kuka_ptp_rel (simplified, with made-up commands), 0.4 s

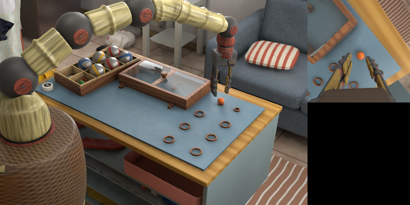R joints 23 61 14 42 1 64 -72, 782 -318 83, -1 1 -100, 76 -65 -2, 43. Torso joints 291. Base. Camera -671 -1022 1045, 68 49 -54, 58 -81 0

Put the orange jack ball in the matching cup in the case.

PTP_REL {A1 0.37, A2 1.17, A3 -0.12, A4 -0.92, A5 0.14, A6 -0.64, A7 -2.25}
